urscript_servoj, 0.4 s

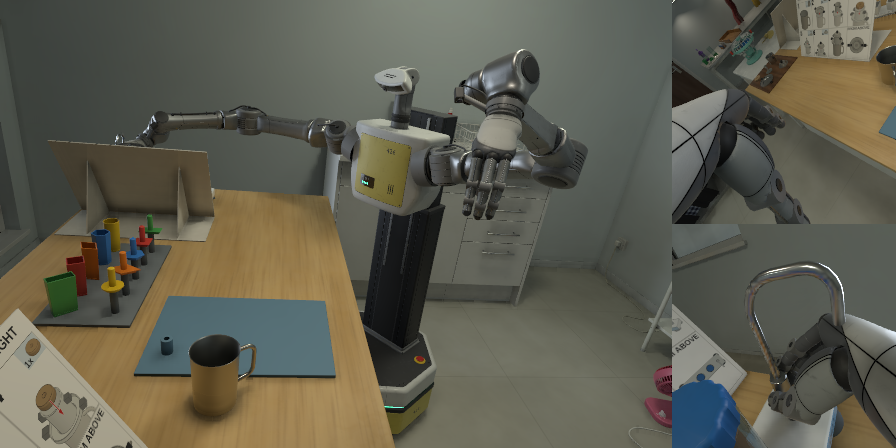R joints 53 81 -53 54 134 -36 12, 741 -671 94, 46 62 -64, 83 -55 6, 12, tips 16 35 134, 26 62 135, 7 65 135, -11 47 60. L joints 85 93 -52 92 81 -91 43, 609 570 366, 0 0 -100, -91 -42 0, 104, tips 9 10 133, 25 -112 135, 6 -113 135, -11 -113 131. Torso joints 625. Base. Camera 1329 888 601, -69 -61 -39, -69 72 10
servoj([0.9277, 1.4102, -0.9217, 0.9418, 2.3304, -0.6294, 0.2173]) # right
rq_move(225) # right
set_thumb([0.016, 0.035, 0.134]) # right
set_index([0.026, 0.062, 0.135]) # right
set_middle([0.007, 0.065, 0.135]) # right
set_ring([-0.011, 0.047, 0.060]) # right
servoj([1.4839, 1.6185, -0.9078, 1.6065, 1.4097, -1.5890, 0.7587]) # left
rq_move(0) # left
set_thumb([0.009, 0.010, 0.133]) # left
set_index([0.025, -0.112, 0.135]) # left
set_middle([0.006, -0.113, 0.135]) # left
set_ring([-0.011, -0.113, 0.131]) # left
set_torso([0.625])
set_base([0.000, 0.000, 0.0000])

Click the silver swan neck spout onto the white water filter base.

servoj([0.9202, 1.4102, -0.9190, 0.9461, 2.3331, -0.6236, 0.2141]) # right
rq_move(255) # right
set_thumb([0.012, 0.047, 0.131]) # right
set_index([0.026, 0.059, 0.134]) # right
set_middle([0.006, 0.058, 0.132]) # right
set_ring([-0.011, 0.046, 0.060]) # right
set_base([0.000, 0.000, 0.0001])
